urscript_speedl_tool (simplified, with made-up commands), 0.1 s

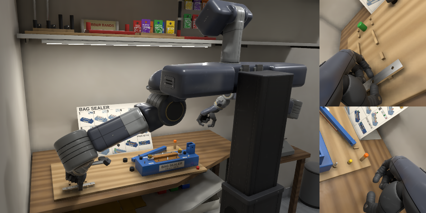R 278 477 1427, -1 100 0, -89 -1 47, 10, tips 17 30 107, 18 65 108, 7 44 74, -10 40 66, -22 39 60. L -336 638 1030, -14 99 5, 44 11 -89, 5, tips 18 -31 106, 18 -61 108, 6 -43 72, -10 -40 63, -21 -39 57. Base. Camera 657, 1 25 97, 100 -3 0

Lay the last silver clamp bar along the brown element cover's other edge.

right: speedl(in_tool([0.000, 0.000, 0.000, 0.00, 0.00, 0.00]), a=5)
right: rq_move(228)
right: set_thumb([0.000, 0.000, 0.000])
right: set_index([0.000, 0.000, 0.000])
right: set_middle([0.000, 0.000, 0.000])
right: set_ring([0.000, 0.000, 0.000])
right: set_little([0.000, 0.000, 0.000])
left: speedl(in_tool([-0.009, 0.000, -0.026, 0.00, 0.00, 0.00]), a=5)
left: rq_move(255)
left: set_thumb([-0.007, -0.012, -0.002])
left: set_index([0.001, 0.012, -0.010])
left: set_middle([0.000, 0.000, -0.010])
left: set_ring([0.001, 0.004, -0.009])
left: set_little([0.000, 0.000, 0.000])
set_base([0.000, 0.000, 0.00])
